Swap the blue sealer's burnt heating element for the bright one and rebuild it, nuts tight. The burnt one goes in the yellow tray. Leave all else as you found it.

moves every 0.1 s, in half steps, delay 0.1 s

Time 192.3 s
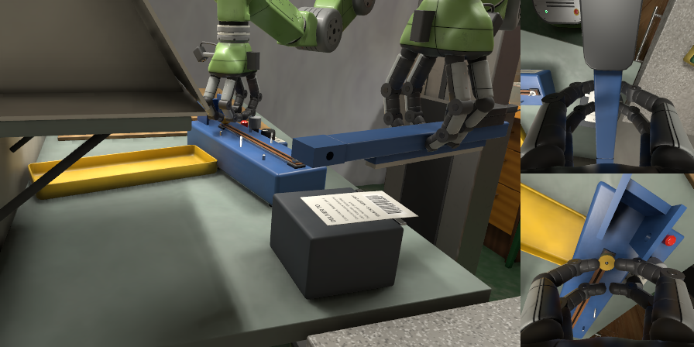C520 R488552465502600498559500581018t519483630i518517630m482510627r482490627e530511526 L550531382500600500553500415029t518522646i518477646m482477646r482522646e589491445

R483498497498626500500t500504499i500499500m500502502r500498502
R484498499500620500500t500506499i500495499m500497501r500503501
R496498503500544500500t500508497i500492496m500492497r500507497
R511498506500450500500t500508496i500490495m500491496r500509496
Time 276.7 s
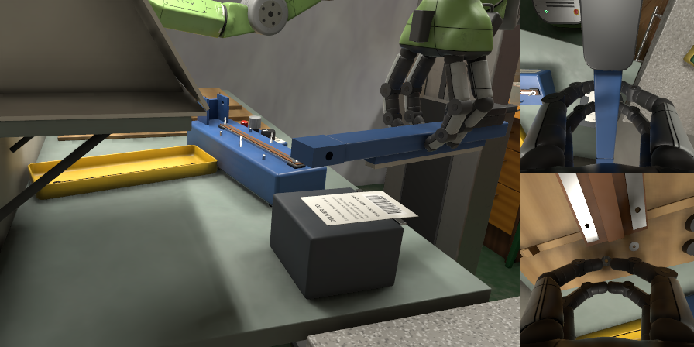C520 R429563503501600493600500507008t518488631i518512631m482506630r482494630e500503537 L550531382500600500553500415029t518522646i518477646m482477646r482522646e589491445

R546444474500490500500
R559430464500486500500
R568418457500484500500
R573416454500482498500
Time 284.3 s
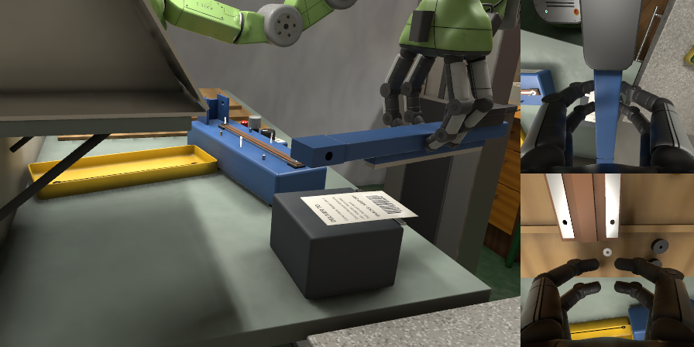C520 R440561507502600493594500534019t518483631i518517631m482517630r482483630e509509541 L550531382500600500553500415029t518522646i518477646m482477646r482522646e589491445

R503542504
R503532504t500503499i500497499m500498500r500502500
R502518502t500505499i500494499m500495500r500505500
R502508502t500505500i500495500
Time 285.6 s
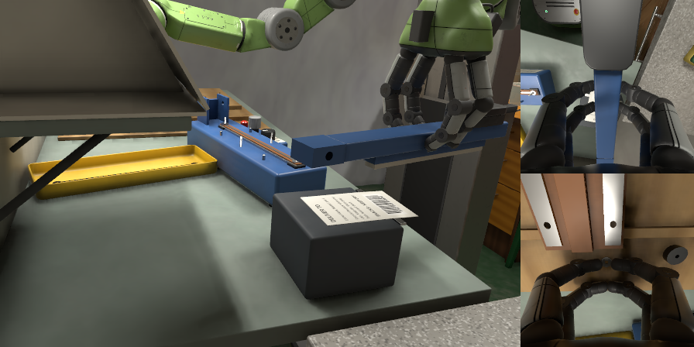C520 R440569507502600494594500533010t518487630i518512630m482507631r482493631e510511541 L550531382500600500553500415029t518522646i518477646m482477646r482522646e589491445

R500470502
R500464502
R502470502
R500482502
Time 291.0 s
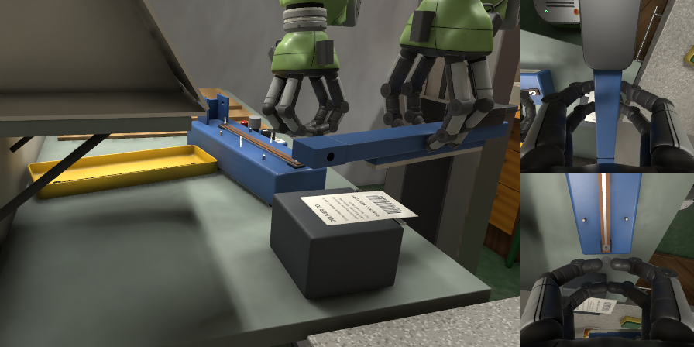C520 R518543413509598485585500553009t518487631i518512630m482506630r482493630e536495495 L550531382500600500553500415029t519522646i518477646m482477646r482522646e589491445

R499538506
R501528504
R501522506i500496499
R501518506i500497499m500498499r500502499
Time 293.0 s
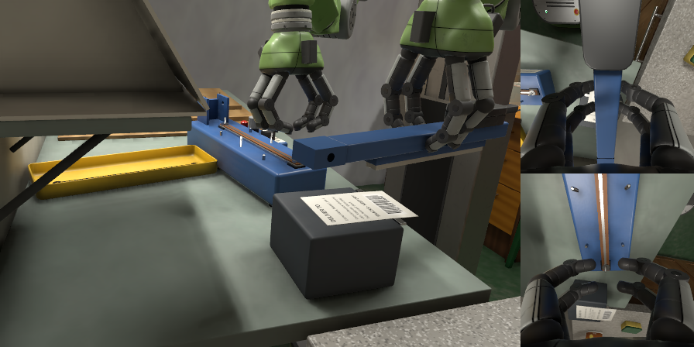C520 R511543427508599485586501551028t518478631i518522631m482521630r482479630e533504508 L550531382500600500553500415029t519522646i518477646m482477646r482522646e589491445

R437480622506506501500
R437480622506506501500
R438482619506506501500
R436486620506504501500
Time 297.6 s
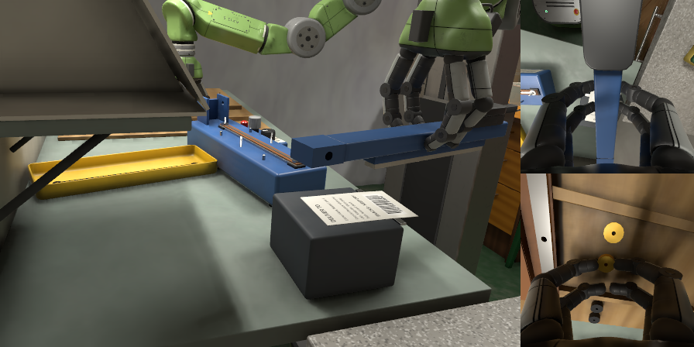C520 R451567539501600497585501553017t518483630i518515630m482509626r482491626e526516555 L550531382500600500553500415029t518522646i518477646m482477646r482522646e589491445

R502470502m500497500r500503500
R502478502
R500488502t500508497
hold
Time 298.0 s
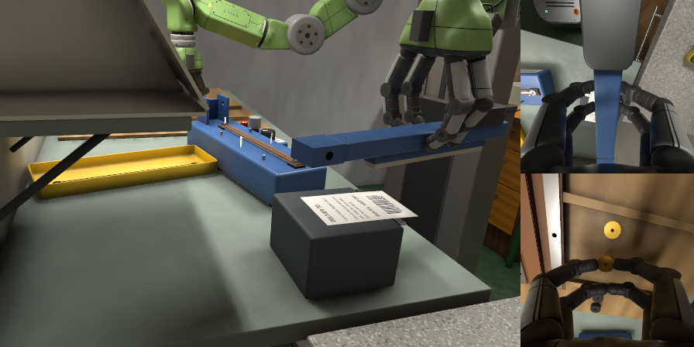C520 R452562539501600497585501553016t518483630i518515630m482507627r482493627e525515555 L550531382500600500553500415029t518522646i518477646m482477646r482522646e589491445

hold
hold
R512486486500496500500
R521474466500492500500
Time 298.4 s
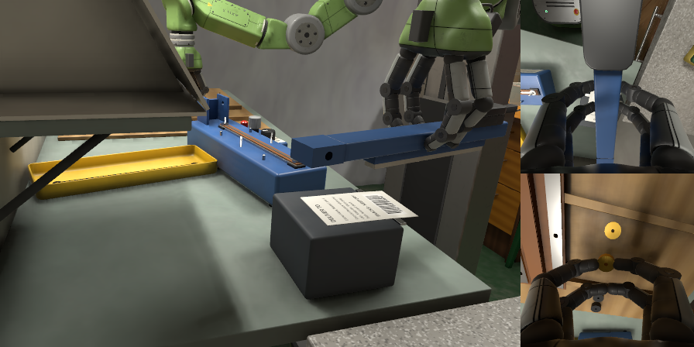C520 R451562539502600497585500553016t518483631i518515631m482507627r482494627e525514555 L550531382500600500553500415029t518522646i518477646m482477646r482522646e589491445

R533458442500486500500
R542448422500482500500
R548438409500478500500
R551436403500478498500 L502496502
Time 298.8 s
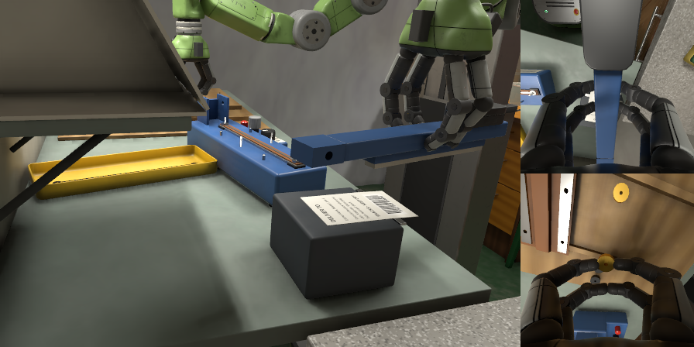C520 R458553525501600497578501562016t518483631i518515631m482507627r482494627e527512552 L550531382500600500553500415029t518522646i518477646m482477646r482522646e589491445

R551436403500476498500
R553438402500476498500
R554452398498474498500
R556468394498474498500
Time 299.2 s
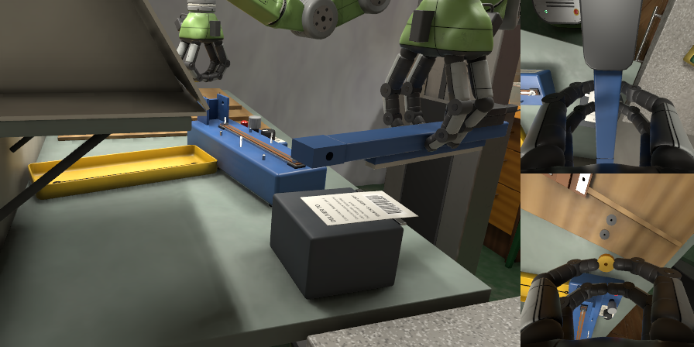C520 R469540504502600498567500574016t518483631i518515631m482507627r482494627e529504545 L550531382500600500553500415029t518522646i518477646m482477646r482522646e589491445

R557484389500474498500
R559492389500474500500
R558498393498474500500
R553500402498476498500
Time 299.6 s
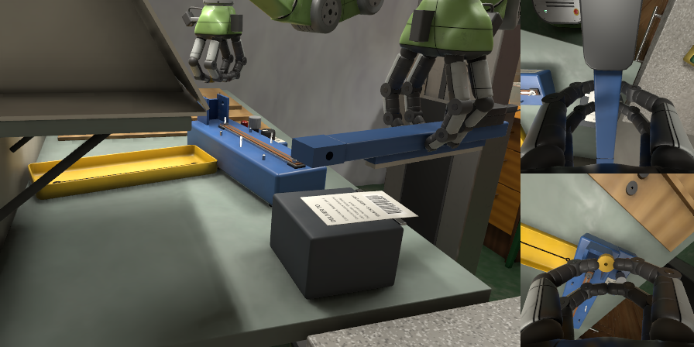C520 R481537481503600499552499586016t518483631i518515631m482507627r482494627e530500535 L550531382500600500553500415029t518522646i518477646m482477646r482522646e589491445

R540506425498482498500
R528514451498488500500
R515522477496494501500
R505522495
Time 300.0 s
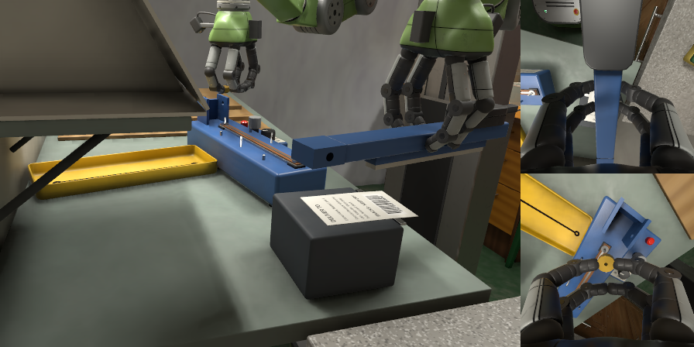C520 R488539466503600500541499591016t518483631i518515631m482507627r482494627e530500526 L550531382500600500553500415029t518522646i518477646m482477646r482522646e589491445

R501514504
hold
R501500504
hold
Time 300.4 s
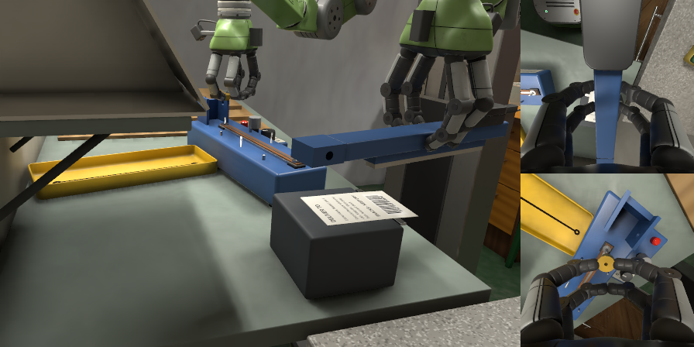C520 R488542466503600498541500591016t518483631i518515631m482507627r482494627e530503526 L550531382500600500553500415029t518522646i518477646m482477646r482522646e589491445

hold
hold
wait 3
R501498506
hold
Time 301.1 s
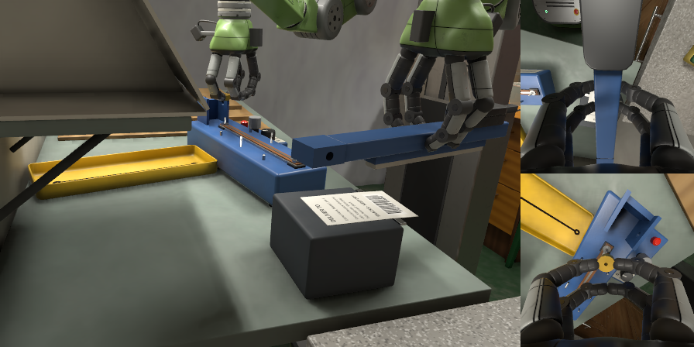C520 R488542466503600498541500591016t518483631i518515631m482507627r482494627e530503526 L550531382500600500553500415029t518522646i518477646m482477646r482522646e589491445

hold
hold
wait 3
R500518502
R502538502e502516500
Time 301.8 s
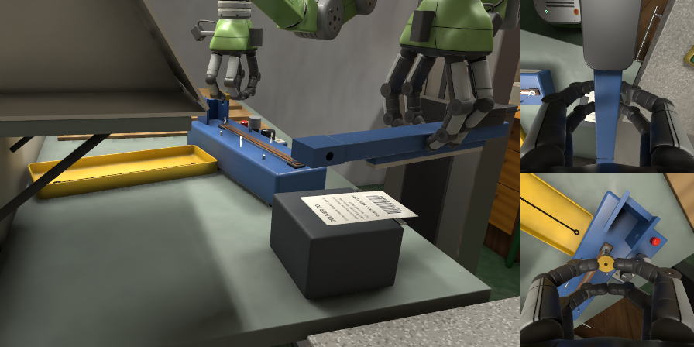C520 R488542466503600498541501591016t518483631i518515631m482507627r482494627e530503527 L550531382500600500553500415029t518522646i518477646m482477646r482522646e589491445

R502544502e505514503
R501534504
R501526504
R501520504
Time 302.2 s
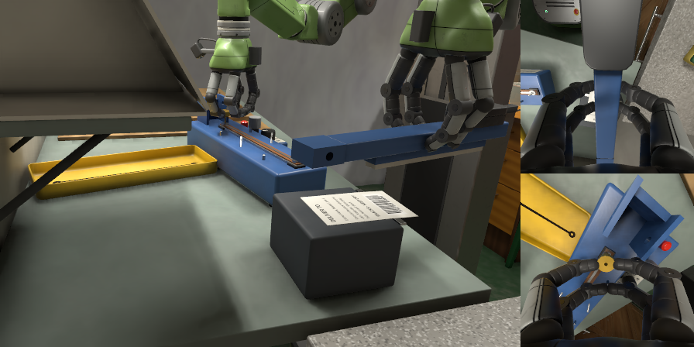C520 R488551466503600498541500591016t518483631i518515631m482507627r482494627e531506527 L550531382500600500553500415029t518522646i518477646m482477646r482522646e589491445

hold
hold
R501498504
hold
R500500502500506500500
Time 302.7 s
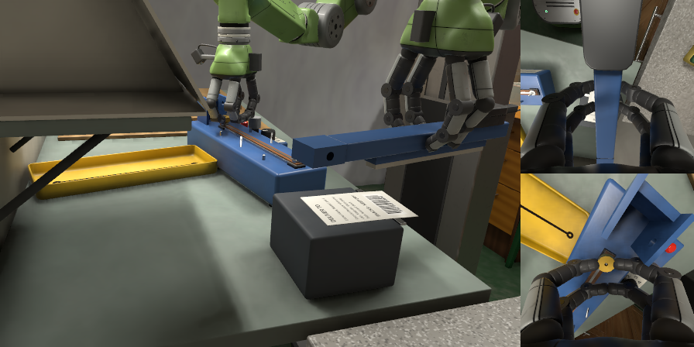C520 R488553466503600498541500591016t518483631i518515631m482507627r482494627e531508528 L550531382500600500553500415029t518522646i518477646m482477646r482522646e589491445

R496498499500544500500
R491498493500586500500
R487498492500610500500
R485498494500614500500
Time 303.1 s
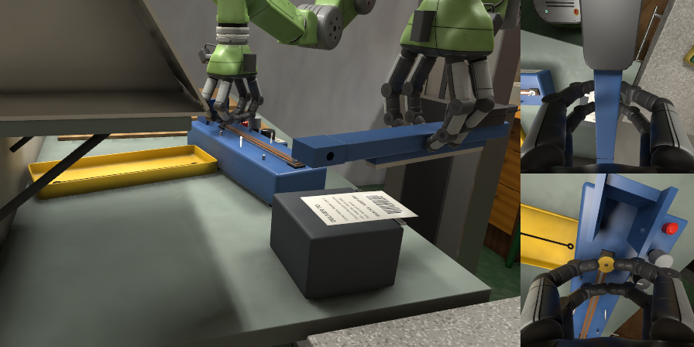C520 R487553464502600497573500568016t518483631i518515631m482507627r482494627e531509527 L550531382500600500553500415029t518522646i518477646m482477646r482522646e589491445

R483498497500614500500
R484498501500606500500t500506497i500491496
R488498504500568500500t500502499i500497499m500499500r500501500
R495498505500528500500t500499500i500501500m500501500r500499500
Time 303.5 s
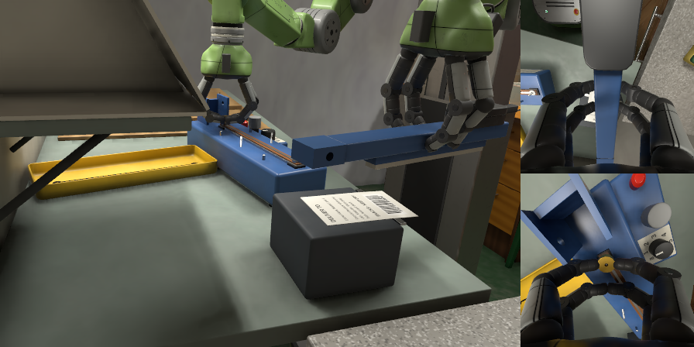C520 R484553463500600497600500499016t518483631i518515631m482507627r482494627e529511525 L550531382500600500553500415029t518522646i518477646m482477646r482522646e589491445

Rt500498500
Rt500498500i500501500m500502500r500498500
Rt500497500i500501499m500503500r500497500
Rt500495500i500505499m500508501r500492501
Rt500497500i500505499m500510502r500490502
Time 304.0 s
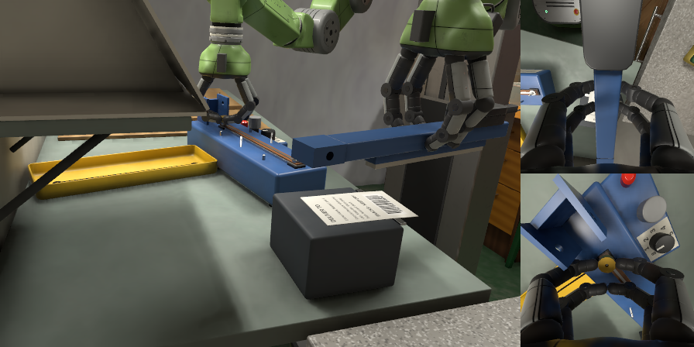C520 R484553463500600497600500493021t518481631i518518632m482509627r482492627e529511525 L550531382500600500553500415029t518522646i518477646m482477646r482522646e589491445

Rt500499500m500509503r500491503
Rt500501500i500500499m500506502r500494502
Ri500499500
R503498504t500501500m500502501r500498501
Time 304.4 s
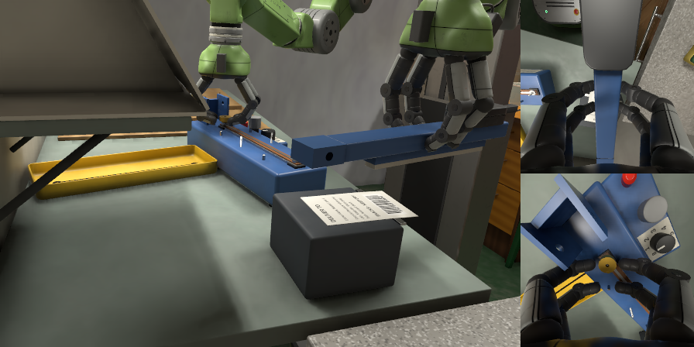C520 R483553463500600497600500493028t518478631i518522630m482519630r482482630e529511525 L550531382500600500553500415029t518522646i518477646m482477646r482522646e589491445

R503498504500492500500t500503500i500498501m500499501r500500501
R509494505500456500500t500503499i500498499m500498500r500502500
R513490506500414500500t500505498i500495498m500495498r500505498
R518492509498388500500t500501499i500498499m500499499r500501499
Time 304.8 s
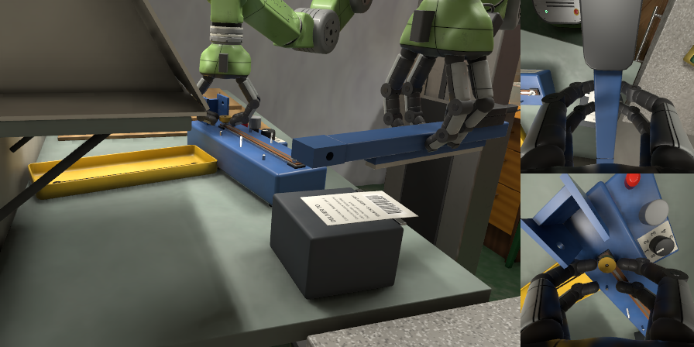C520 R484553463500600497600500505024t518481631i518520631m482519631r482481631e529511525 L550531382500600500553500415029t518522646i518477646m482477646r482522646e589491445

R518496513500378500500t500501501i500498501m500498501r500502501
R515500518500376500500t500498501i500496501m500497501r500503501
R511498516500392500500r500503501
R503498506500474500500t500501499i500498499m500498499r500502499
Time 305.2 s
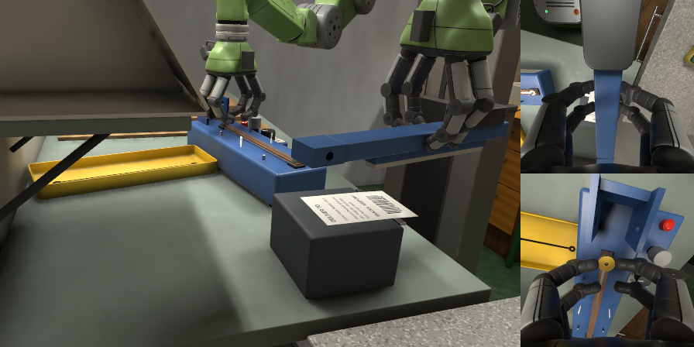C520 R487552465502600498563500578020t518482631i518517630m482516631r482484630e531508527 L550531382500600500553500415029t518522646i518477646m482477646r482522646e589491445

R495498495500564500500t500506498i500495497m500495497r500505497
R488500490500614500500t500508496i500492495m500493495r500507495
R486500490500624500500t500504499i500496498m500496498r500504498
R485500496498626500500t500499500i500499500m500502501r500498501
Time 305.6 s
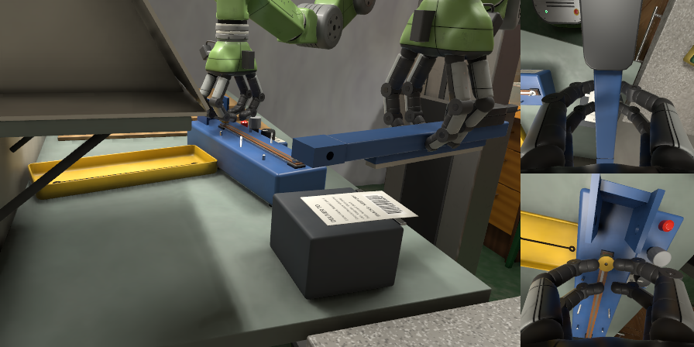C520 R487551464502600498578500563016t518483630i518516629m482511628r482489628e530509526 L550531382500600500553500415029t518522646i518477646m482477646r482522646e589491445

R486500500498610500500t500497501i500501501m500505503r500495503
R496502503500526500500t500496501i500502501m500506503r500494503
R509500505500434500500
R518498509500386500500t500499500
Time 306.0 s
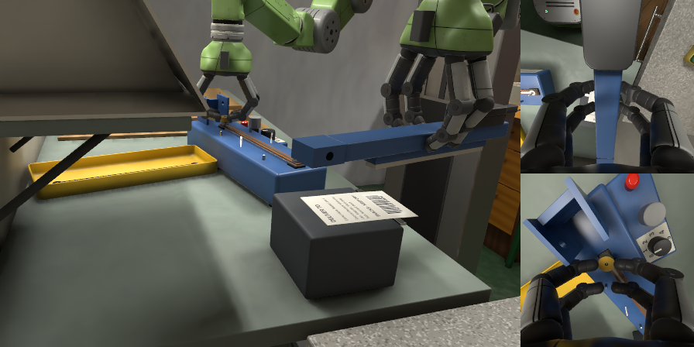C520 R484552463500600497600500505020t518481630i518517630m482513629r482486629e529511525 L550531382500600500553500415029t518522646i518477646m482477646r482522646e589491445

R518498513500376498500t500506501m500499501r500501501
R515498516500376498500t500505499i500497499m500497499r500503499
R511498516500392500500t500507498i500494497m500494497r500506497
R503500508500474500500t500507496i500490495m500491495r500509495
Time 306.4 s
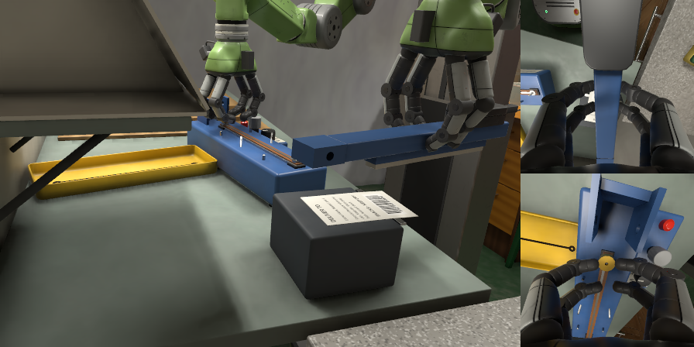C520 R487552465503600498562500578018t518483631i518517630m482514630r482486630e530508527 L550531382500600500553500415029t518522646i518477646m482477646r482522646e589491445

R495500497500564500500t500504498i500496498m500497498r500503498
R490500491498616500500t500503498i500497499m500500501r500500501
R487500492498626500500t500502499i500498499m500502501r500498501
R483500497500626500500t500501500i500499500m500501500r500499500
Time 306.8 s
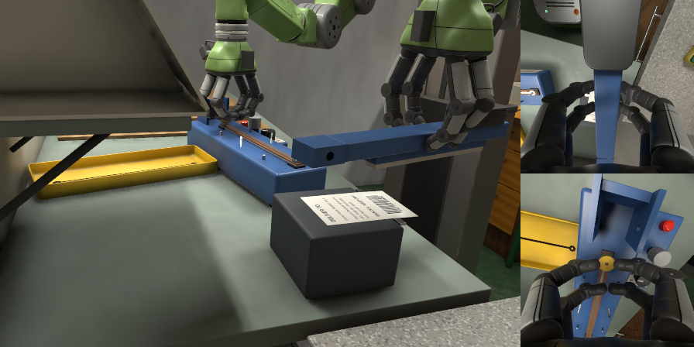C520 R486551464501600497584500554016t518484630i518516629m482509628r482491628e530510526 L550531382500600500553500415029t518522646i518477646m482477646r482522646e589491445

R484500501500610500500t500499500i500501500m500499499r500501499
R496500503500528500500t500498500i500501500m500500499r500500499
R511500504498436500500t500497501i500502500m500502500r500498500
R518500509498386500500t500497500i500502500
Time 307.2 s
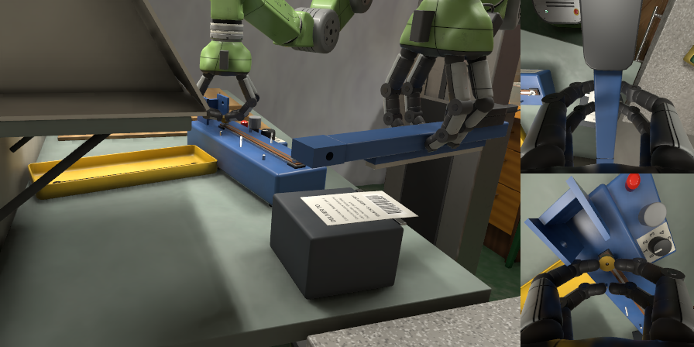C520 R484552463500600497600500505018t518483630i518517629m482509627r482491627e529510525 L550531382500600500553500415029t518522646i518477646m482477646r482522646e589491445

R518498513500376500500t500504501i500501502m500504504r500496504
R515498516500374500500t500505499i500497500m500500502r500500502
R510498515500392500500t500507498i500494498m500496499r500504499
R503500508500474500500t500504498i500495498m500496498r500504498
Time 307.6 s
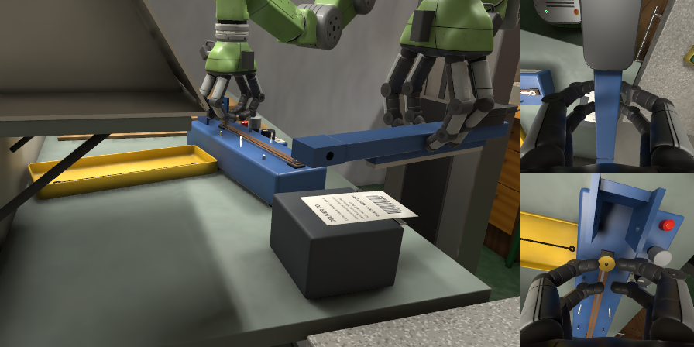C520 R487552465502600498562500578019t518483631i518518630m482512630r482488630e531508527 L550531382500600500553500415029t518522646i518477646m482477646r482522646e589491445

R497500496500566500500t500505499m500497499r500503499
R490500491500616500500t500505498
R487500492500626500500t500503499i500498500
R485502496498628500500t500501500i500499500
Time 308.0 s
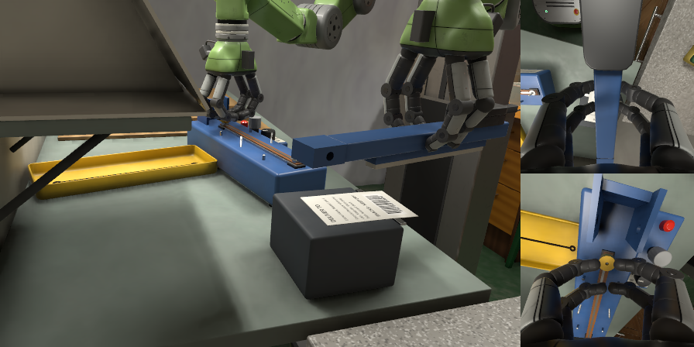C520 R487551464502600498577500563016t518485631i518516629m482508628r482492628e530509526 L550531382500600500553500415029t518522646i518477646m482477646r482522646e589491445

R486502500498612500500t500499500i500500499m500501500r500499500
R499502504500528498500t500498500i500501500m500502500r500498500
R511500506500438498500t500497500i500502500m500503500r500497500
R518500509500388500500t500496500i500503500m500504500r500496500
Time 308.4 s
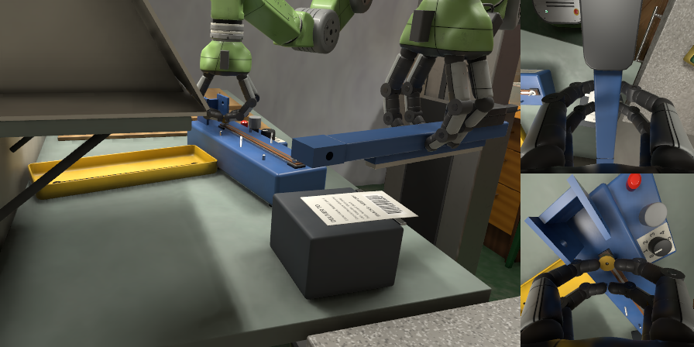C520 R484552464501600497599500514018t518483630i518517629m482509628r482491628e529510525 L550531382500600500553500415029t518522646i518477646m482477646r482522646e589491445

R516498512498378500500t500502500i500499501m500504502r500496502
R515498516498376500500i500497501
R511498516500392500500t500503500m500502502r500498502
R503498506500474500500t500502500i500500501m500500501r500500501
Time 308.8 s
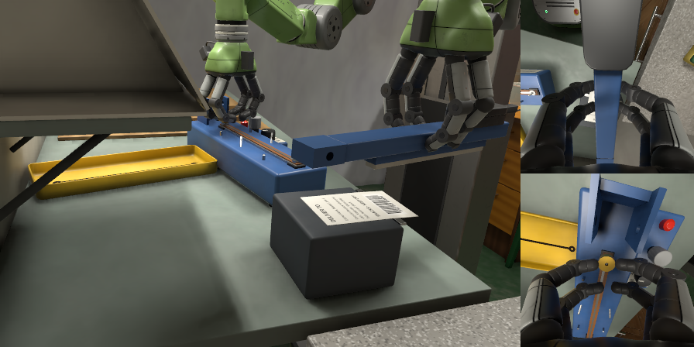C520 R487552465503600498562500578019t518483631i518517630m482513630r482487630e531508527 L550531382500600500553500415029t518522646i518477646m482477646r482522646e589491445

R495500495500564500500t500505498i500497498m500496498r500504498
R490500489500614500500m500495498r500505498
R487500492500626500500t500503498m500497498r500503498
R484498499498626500500t500501500i500499500m500501501r500499501
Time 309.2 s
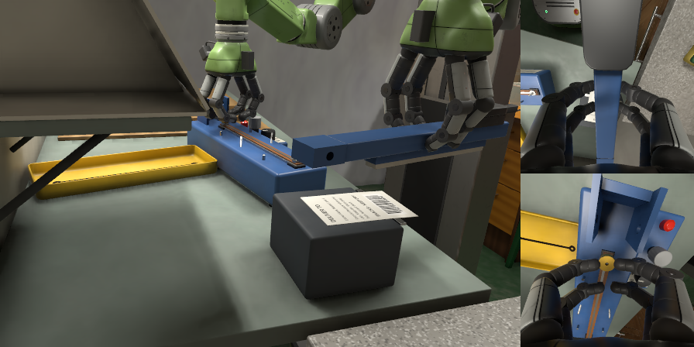C520 R487552464502600498578500563016t518484630i518516630m482511629r482489629e530509526 L550531382500600500553500415029t518522646i518477646m482477646r482522646e589491445

R486498502498608500500t500498501i500501501m500504502r500496502
R499500504500526500500t500497501i500502501m500505502r500495502
R511500506500436500500t500497500i500503501m500505501r500495501
R518498509500386500500t500497500m500504500r500496500
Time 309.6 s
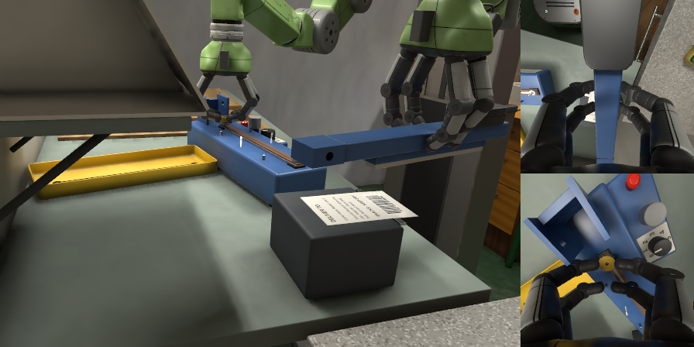C520 R484552463500600497600500505019t518482631i518517630m482513630r482487630e529511525 L550531382500600500553500415029t518522646i518477646m482477646r482522646e589491445

R516496512500376500500t500503499i500497500m500500501r500501500
R514498514500376500500t500505499i500497499m500497499r500503499
R510500515498392500500t500507498i500494498m500493498r500506498
R503500508498474500500i500496498r500505498
